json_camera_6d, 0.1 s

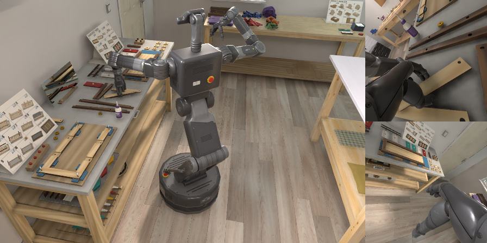R 259 -640 2048, -1 79 62, -72 -43 54, 96, tips 15 -12 123, 21 106 124, 4 106 125, -13 107 122, -28 104 102. L -476 -211 2042, 1 76 65, -29 -62 73, 46, tips 15 -16 124, 24 -77 125, 6 -77 125, -10 -40 66, -21 -39 60. Base. Camera 1119, 1 -79 -62
{"right": {"position": [0.259, -0.640, 2.048], "rotation": [-0.691, 0.438, -0.575, -0.723, -0.433, 0.538], "gripper": 0.096, "thumb": [0.015, -0.012, 0.123], "index": [0.021, 0.106, 0.124], "middle": [0.004, 0.106, 0.125], "ring": [-0.013, 0.107, 0.122], "little": [-0.028, 0.104, 0.102]}, "left": {"position": [-0.476, -0.211, 2.042], "rotation": [-0.956, 0.194, -0.220, -0.293, -0.619, 0.729], "gripper": 0.046, "thumb": [0.015, -0.016, 0.124], "index": [0.024, -0.077, 0.125], "middle": [0.006, -0.077, 0.125], "ring": [-0.010, -0.040, 0.066], "little": [-0.021, -0.039, 0.060]}, "base": [0.000, 0.000, 0.000]}

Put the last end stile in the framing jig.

{"right": {"position": [0.259, -0.640, 2.048], "rotation": [-0.691, 0.438, -0.575, -0.723, -0.433, 0.538], "gripper": 0.096, "thumb": [0.015, -0.012, 0.123], "index": [0.021, 0.106, 0.124], "middle": [0.004, 0.106, 0.125], "ring": [-0.013, 0.107, 0.122], "little": [-0.028, 0.104, 0.102]}, "left": {"position": [-0.476, -0.211, 2.042], "rotation": [-0.956, 0.194, -0.220, -0.293, -0.619, 0.729], "gripper": 0.037, "thumb": [0.015, -0.021, 0.124], "index": [0.024, -0.072, 0.125], "middle": [0.006, -0.072, 0.125], "ring": [-0.010, -0.040, 0.066], "little": [-0.021, -0.039, 0.060]}, "base": [0.000, 0.000, 0.000]}
